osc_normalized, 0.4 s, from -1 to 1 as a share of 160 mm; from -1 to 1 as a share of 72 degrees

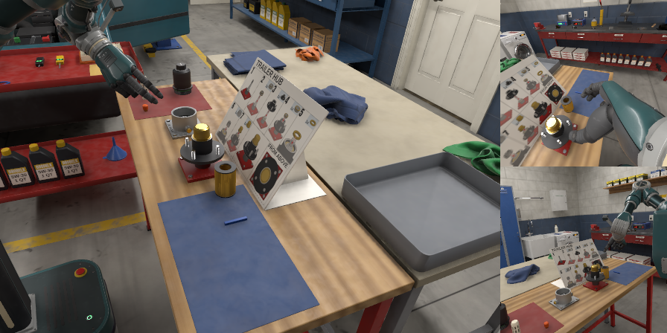R 433 -167 270, 63 -6 -77, -7 -100 2, 75, tips 15 2 124, 24 91 125, 6 92 125, -10 40 66, -22 39 60. Base. Camera 237 -1024 633, 41 71 -57, 88 -47 4

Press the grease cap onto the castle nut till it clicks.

done
